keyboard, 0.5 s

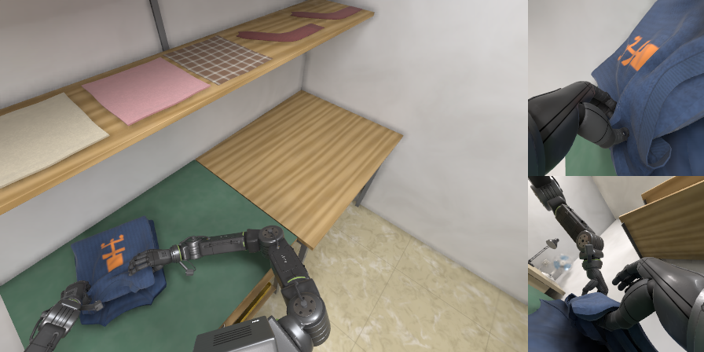R -411 882 318, -81 42 -41, -38 -91 -19, 49, tips 13 7 105, 18 70 105, 3 69 105, -11 69 103, -23 70 92. L -577 925 259, -11 99 11, 48 15 -87, 20, tips 13 -23 104, 17 -56 105, 3 -55 105, -10 -51 102, -23 -51 92. Base. Camera 1766, 2 75 66, 100 -2 0

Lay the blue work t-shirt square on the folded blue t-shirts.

R> d2 f6 w1 x15 thumb 0 4 0 index 0 -7 0 middle 0 -7 0 ring 0 -6 0 little 0 -6 0
